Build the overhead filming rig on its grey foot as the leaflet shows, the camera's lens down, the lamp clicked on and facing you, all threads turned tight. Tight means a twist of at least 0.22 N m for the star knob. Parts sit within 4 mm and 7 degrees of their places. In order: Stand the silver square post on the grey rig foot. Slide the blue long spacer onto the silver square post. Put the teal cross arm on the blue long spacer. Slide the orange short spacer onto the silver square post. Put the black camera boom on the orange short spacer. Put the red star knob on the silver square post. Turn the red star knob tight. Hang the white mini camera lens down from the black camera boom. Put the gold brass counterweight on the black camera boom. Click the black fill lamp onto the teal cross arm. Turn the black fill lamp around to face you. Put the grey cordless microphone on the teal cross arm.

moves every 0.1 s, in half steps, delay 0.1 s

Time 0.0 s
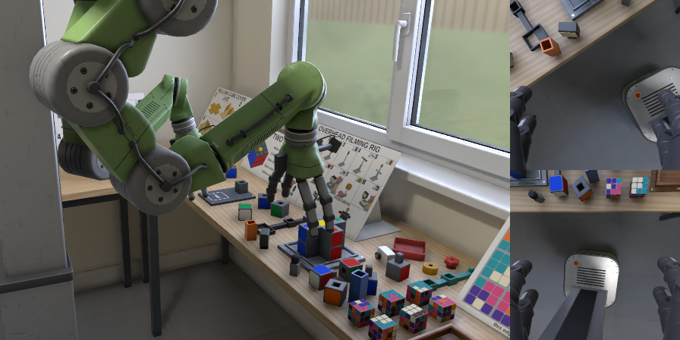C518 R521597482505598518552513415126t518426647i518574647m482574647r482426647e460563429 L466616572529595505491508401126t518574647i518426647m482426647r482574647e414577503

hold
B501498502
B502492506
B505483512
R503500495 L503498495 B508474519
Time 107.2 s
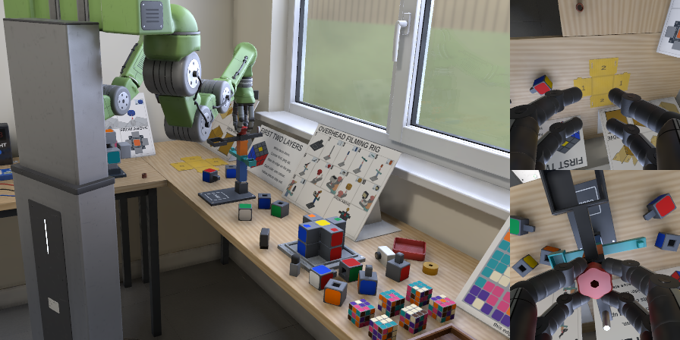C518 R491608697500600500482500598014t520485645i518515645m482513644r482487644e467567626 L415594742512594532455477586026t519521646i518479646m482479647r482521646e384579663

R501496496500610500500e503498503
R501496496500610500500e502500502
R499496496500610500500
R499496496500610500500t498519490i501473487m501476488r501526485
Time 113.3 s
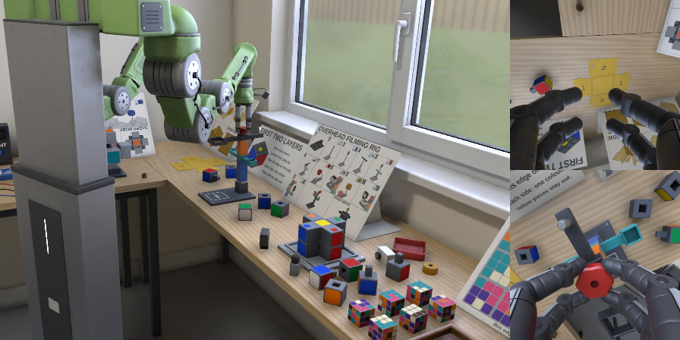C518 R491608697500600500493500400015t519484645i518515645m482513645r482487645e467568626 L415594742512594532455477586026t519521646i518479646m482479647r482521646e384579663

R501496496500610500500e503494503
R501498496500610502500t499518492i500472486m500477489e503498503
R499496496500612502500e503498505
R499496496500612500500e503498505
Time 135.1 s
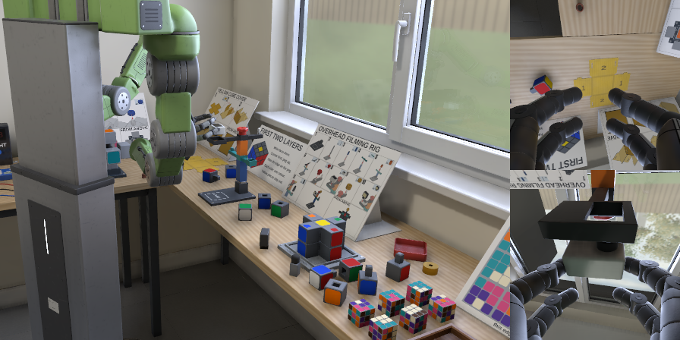C518 R464601685590465528470499596052t518466647i518535647m482527646r482474646e436615596 L415594742512594532455477586026t519521646i518479646m482479647r482521646e384579663

Rt500509498i501487497m500497499r500503499
R501500496t500507499i502489498m500501500r500499500
Rt500506499i502491499m500504501r500496501
Rt500505499i502492499m500505501r500495501
Ri502493499m500504501r500496501
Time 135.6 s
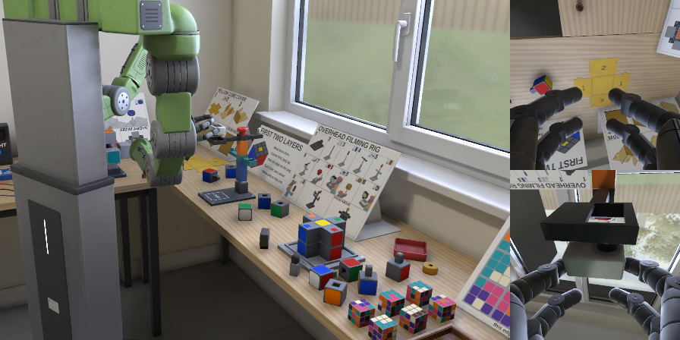C518 R464601684590465528470499596052t519467647i518535647m482524645r482477645e436615596 L415594742512594532455477586026t519521646i518479646m482479647r482521646e384579663

R501502496502498500500t500504500i501493500
R501508496503498497500t500507499i501490499m500499500r500501500
R499512494503498495500t500508499i501487498m500496499r500504499
R499512496503498495500i502488497
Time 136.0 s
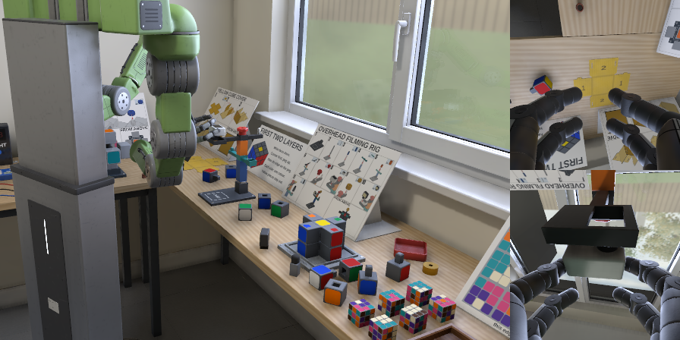C518 R464602684589464528470499595052t519467647i518535647m482527646r482473646e436615595 L415594742512594532455477586026t519521646i518479646m482479647r482521646e384579663

R499512496501498496500t500507499i502490498m500499500r500501500
R501512496t500506499i502491499m500502501r500498501
R501512496t500505499i502492499m500503501r500497501
R500512498i502493499m500503500r500497500
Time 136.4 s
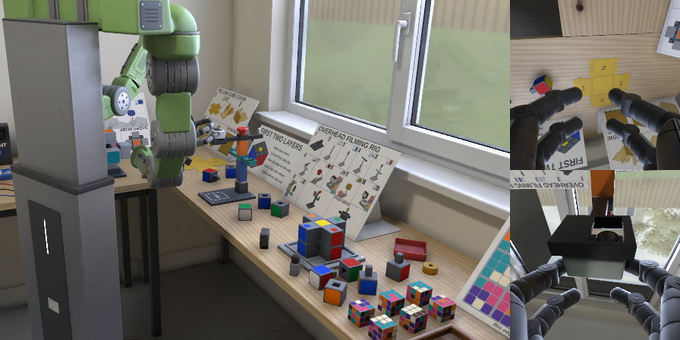C518 R464605684588461529468499595052t519467647i518535647m482525646r482476646e436616595 L415594742512594532455477586026t519521646i518479646m482479647r482521646e384579663

R500512498t500504499i501493499m500503500r500497500
R502512498i501494499
R502508498t500506499i501491499m500499500r500501500
Rt500509499i501486498m500494499r500506499
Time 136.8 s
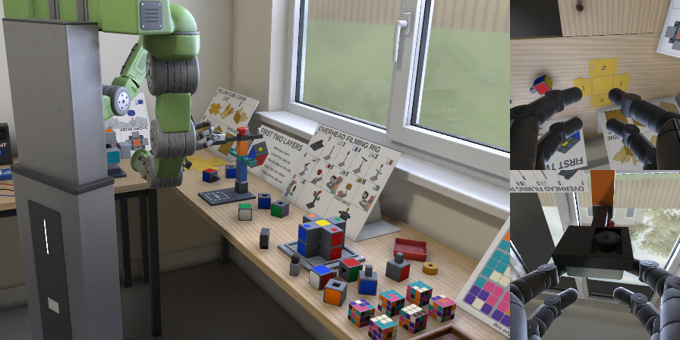C518 R464608684588461529468499595053t519466647i518535647m482528646r482472646e436616596 L415594742512594532455477586026t519521646i518479646m482479647r482521646e384579663

Rt500511498i501483497m500491498r500509498
Ri501485497r500507499
Rt500508499i501488498m500499500r500501500
Rt500505499i501492499m500503501r500497501
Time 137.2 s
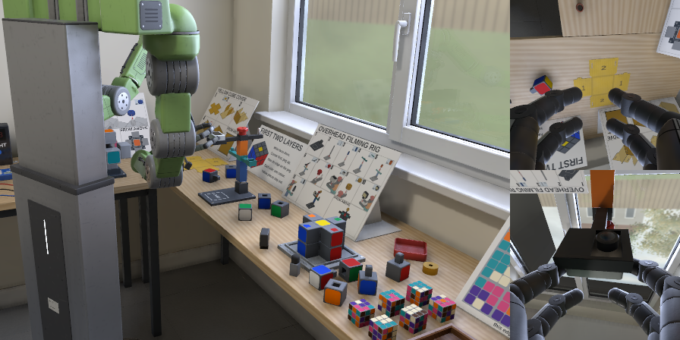C518 R464609684588461529468499595052t519467647i518534647m482521644r482480644e436616596 L415594742512594532455477586026t519521646i518479646m482479647r482521646e384579663

Rt500502500i500497500m500502501r500498501
Rt500499500i500501500m500500499r500500499
Ri500501500m500500499r500500499
Rt500498500i500501500m500502500r500498500
Rt500498500i500502500m500503501
Rt500495500i500505500m500507501r500493501
Rt500491499i500510499m500517501r500482501
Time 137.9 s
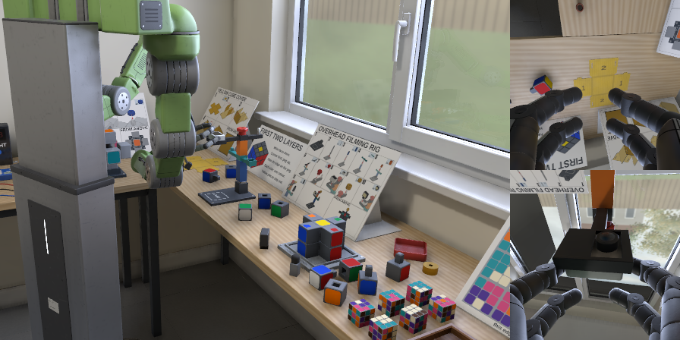C518 R464609684588461529468499595057t519464647i518537647m482524645r482477645e436616596 L415594742512594532455477586026t519521646i518479646m482479647r482521646e384579663

Rt500487499i500514499m500522501r500477501
Rt500491500i500509500m500518501
Rt500496500i500503500r500490500
hold
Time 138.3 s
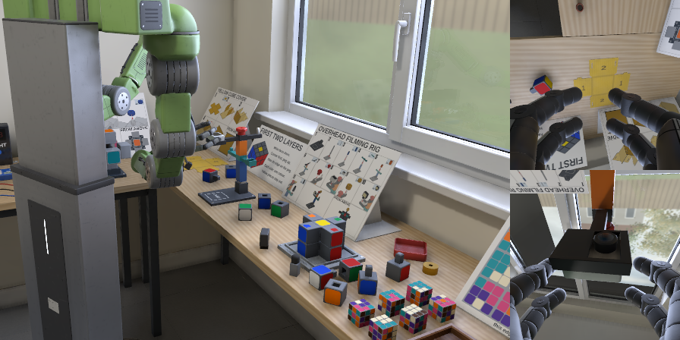C518 R464609684588461529468499595082t519452646i518549647m482544646r482456646e436616596 L415594742512594532455477586026t519521646i518479646m482479647r482521646e384579663

Rm500502500r500498500
hold
hold
R499478496 L480498500500500502500
R499456496 L456498506501498504500
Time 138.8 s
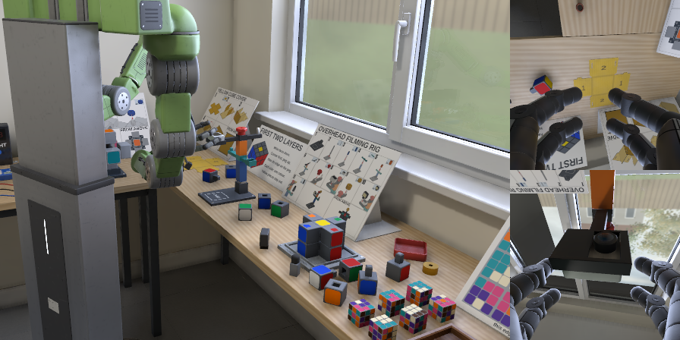C518 R464608684588461529468499595081t519451646i518549647m482548647r482452646e436616596 L414594742512594532455477586026t519521646i518479646m482479647r482521646e384579663

R501436496 L429498512501498504500e477506507
R505428497 L409498516501498506500e472508510
R519426494500498508500e503494497 L400498518502498508500e468502505
R535434490498498517500e511494485 L397498517502496508500
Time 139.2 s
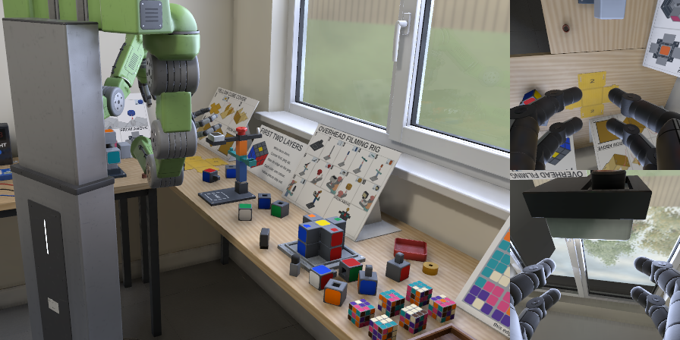C518 R464595684588462529468499595081t519451646i518549647m482548647r482452646e437615594 L398594745509594533455474585026t519521646i518479646m482479647r482521646e379580664

R559456481495500524500 L399500516502496508500
R582478471494500528500 L405496517502496510500
R591500459494500530500 L427498512502498508500
R591512447495502532500 L450498507
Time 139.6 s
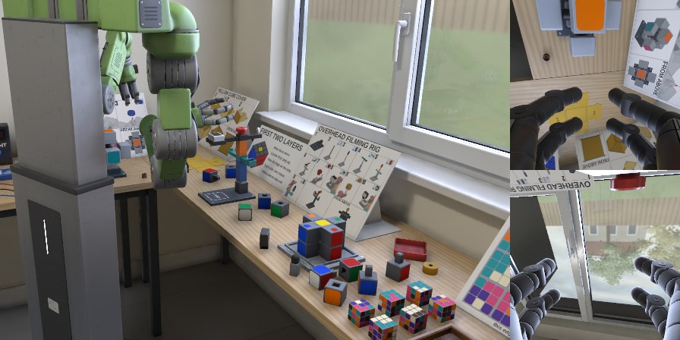C518 R479587680593480531468496595081t519451646i518549647m482548647r482452646e441614589 L377594750503594534454471584026t519521646i518479646m482479647r482521646e372579665

R588518437493502532500 L474498502501498504500
R586520434493502532500
R583520432495502532500
R583522430493502532500
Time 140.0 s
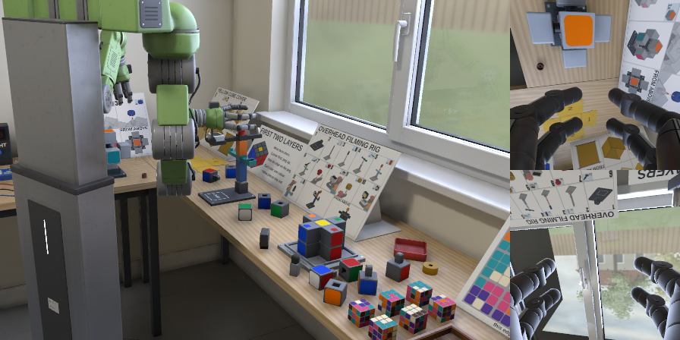C518 R497592667595504530470494595081t519451646i518549647m482548647r482452646e446615578 L372594751501594534454470584026t519521646i518479646m482479647r482521646e370579666

R581522431493502532500
R581522431493504532500
R581522431493504532500
R580524429493504534500
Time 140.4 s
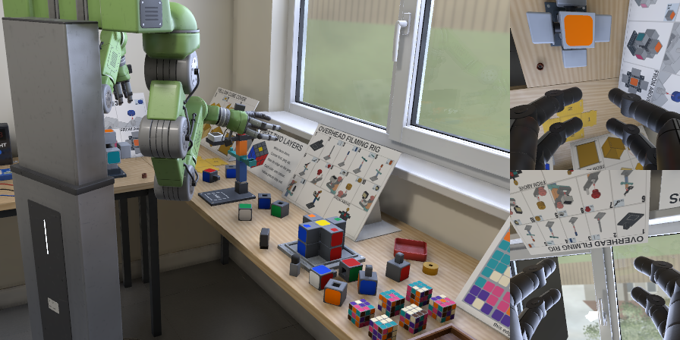C518 R515598653592528528473492596081t519451646i518549647m482548647r482452646e448615568 L372594751501594534454470584026t519521646i518479646m482479647r482521646e370579666

R580524429493504534500
R581524431493504532500
R581522431493504532500
R580522429493504532500
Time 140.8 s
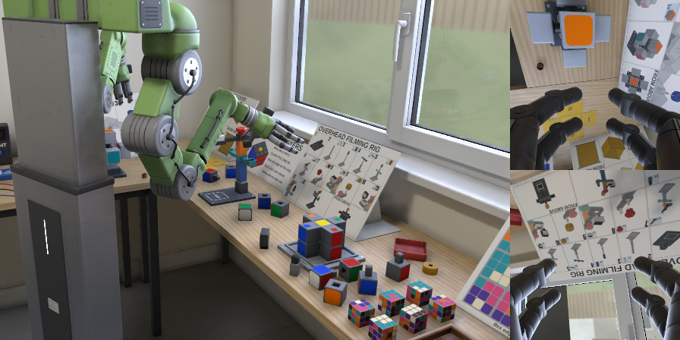C518 R532604639583551525477491597081t519451646i518549647m482548647r482452646e448613566 L372594751501594534454470584026t519521646i518479646m482479647r482521646e370579666

R582524428493504532500
R583524430493504532500
R581524431491504533500
R578524429491504533500
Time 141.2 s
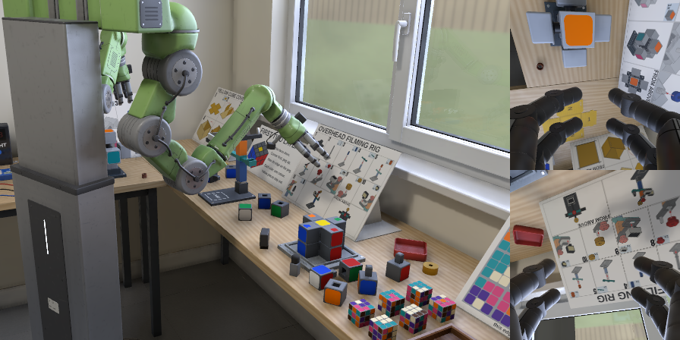C518 R549609624569570520481491598081t519451646i518549647m482548647r482452646e455610572 L372594751501594534454470584026t519521646i518479646m482479647r482521646e370579666

R578526427491504533500
R576528426492506530500
R573530424492506530500
R569532423490504531500
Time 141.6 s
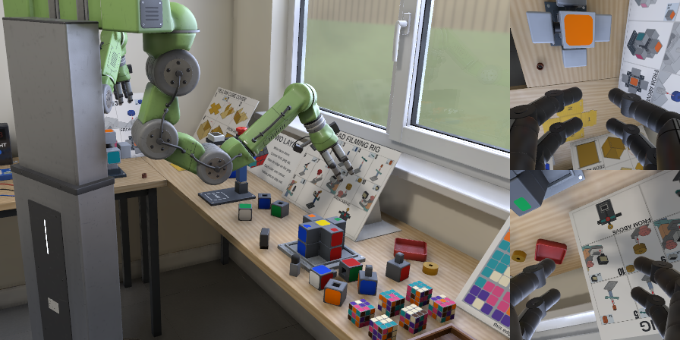C518 R566616609551585513486493599081t519451646i518549647m482548647r482452646e471604576 L372594751501594534454470584026t519521646i518479646m482479647r482521646e370579666

R564536420490504531500
R555542418490506531500
R543548417490506531500
R533548419492504528500
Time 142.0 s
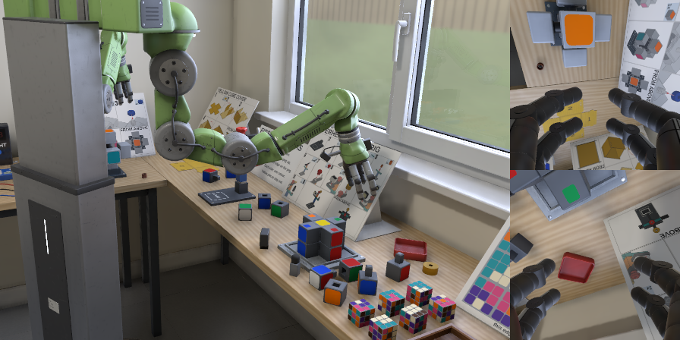C518 R578625591529596506491496600081t519451646i518549647m482548647r482452646e488596575 L372594750500594534454470584026t519521646i518479646m482479647r482521646e370579666

R522540434494502518500
R512528454495502507500
R503514479
hold
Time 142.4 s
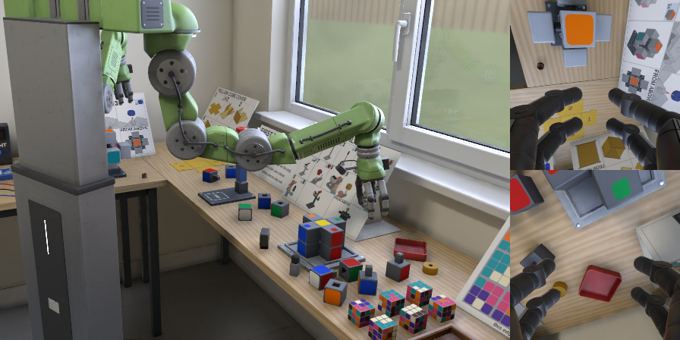C518 R583633579517599502493499600081t519451646i518549647m482548647r482452646e498592571 L372594750500594534454470584026t519521646i518479646m482479647r482521646e370579666

R498498500500500500500
hold
hold
hold
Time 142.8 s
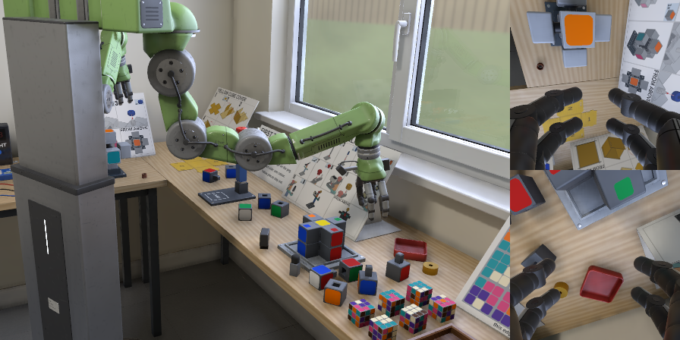C518 R583633579517599502493499600081t519451646i518549647m482548647r482452646e498592571 L372594750500594534454470584026t519521646i518479646m482479647r482521646e370579666

R498498498
B500497500
B501487501
B501473501
B502460501
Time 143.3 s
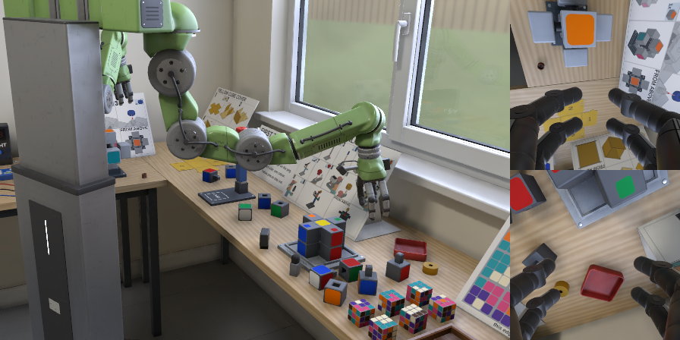C518 R583633578517598502493499600081t519451646i518549647m482548647r482452646e500592570 L373594750501594534454470584026t519521646i518479646m482479647r482521646e371579665

B502451501
B503446501
B503446501
B503451502
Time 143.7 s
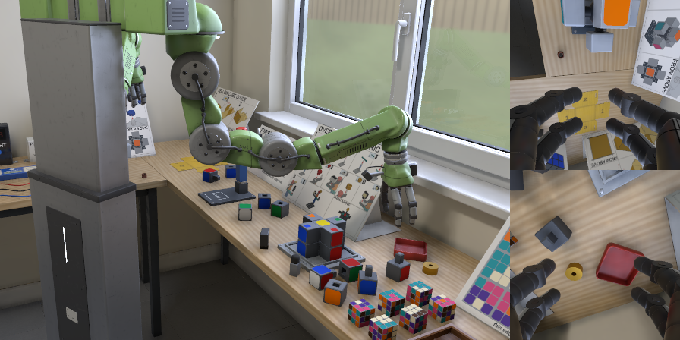C518 R601634567517599502492499600081t519451646i518549647m482548647r482452646e516592559 L390593738500594534454470583026t519521646i518479646m482479647r482521646e387579654

B502459502
B501471501
B500484500
hold
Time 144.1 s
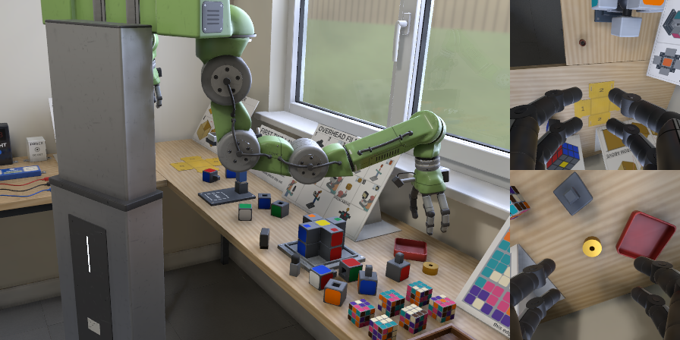C518 R616634558517599503492499600081t519451646i518549647m482548647r482452646e531592550 L405593728500594534454470583026t519521646i518479646m482479647r482521646e402579644

hold
hold
hold
hold
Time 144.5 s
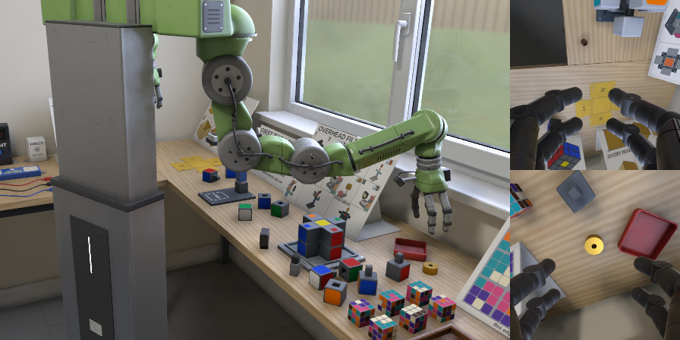C518 R616633558517598502492499600081t519451646i518549647m482548647r482452646e532592549 L404594728500594534453470583026t519521646i518479646m482479647r482521646e403579643

hold
hold
hold
hold
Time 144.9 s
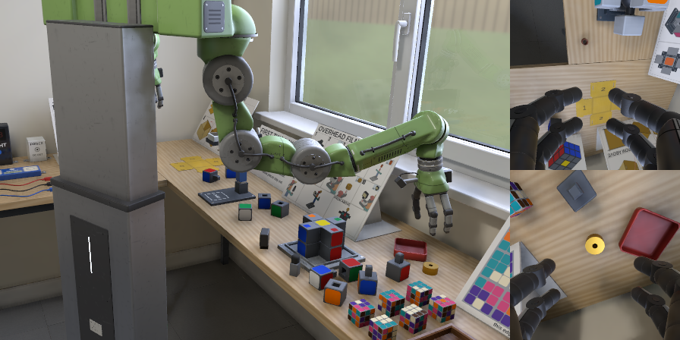C518 R617634557517599502492499600081t519451646i518549647m482548647r482452646e532592549 L405593727500594534454470583026t519521646i518479646m482479647r482521646e403579643

R498500500t500501500m500499500r500501500
R500516500t500507500i500494500m500494500r500507500
R502536500t500512500i500489500m500488500r500511500
R502560500i500489500r500506500
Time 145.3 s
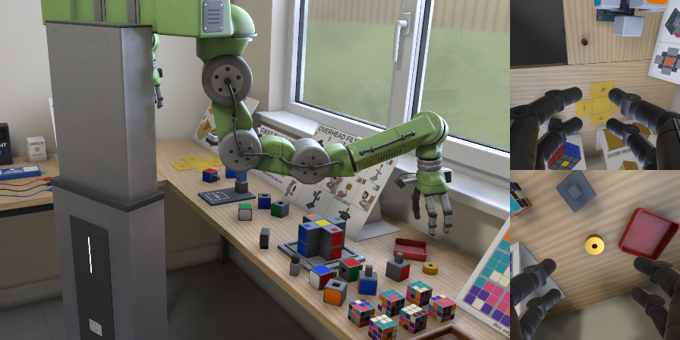C518 R617635558517599502492499600078t519453646i518548647m482547647r482454646e532592549 L405594728500594534454470583026t519521646i518479646m482479647r482521646e403579643

R502574500498500498500t500504500i500495500m500495500r500505500
R502564500t500501500i500497500m500497500r500504500
R502544500t500508499i500488498m500488498r500514498
R500522500t500502500i500497500m500497500r500502500
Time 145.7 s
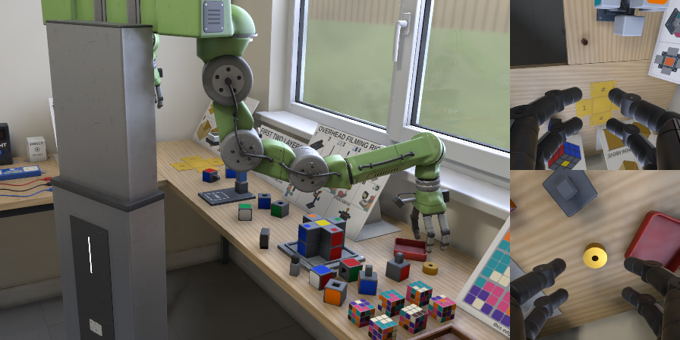C518 R617649558517599501492500600060t519462647i518538647m482537647r482462646e531597549 L405594728500594534454470583026t519521646i518479646m482479647r482521646e403579643

Rt500499500i500501500m500502500
hold
hold
hold
